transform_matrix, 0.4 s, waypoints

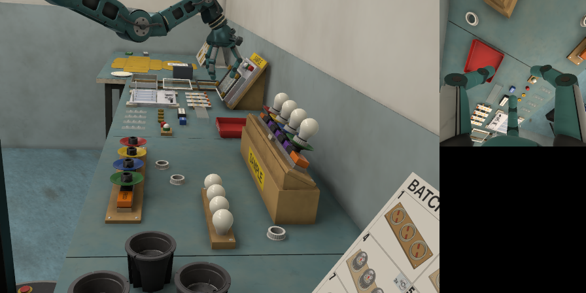R 548 406 1041, 0 0 -100, -99 -17 0, 73, tips 0 -45 152, 38 22 153, -39 22 152. Base. Camera 598 -1069 1318, -2 94 -34, 100 5 7
matrix: 0.171 -0.985 -0.002 0.548 -0.985 -0.171 -0.004 0.406 0.003 0.003 -1.000 1.041; gripper: 0.073; thumb: 0.000 -0.045 0.152; index: 0.038 0.022 0.153; middle: -0.039 0.022 0.152
base: 0.000 0.000 0.000

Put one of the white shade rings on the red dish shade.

matrix: 0.170 -0.985 -0.002 0.548 -0.985 -0.170 -0.002 0.407 0.002 0.002 -1.000 1.040; gripper: 0.072; index: 0.039 0.022 0.153; middle: -0.039 0.023 0.152
base: 0.015 0.000 0.000
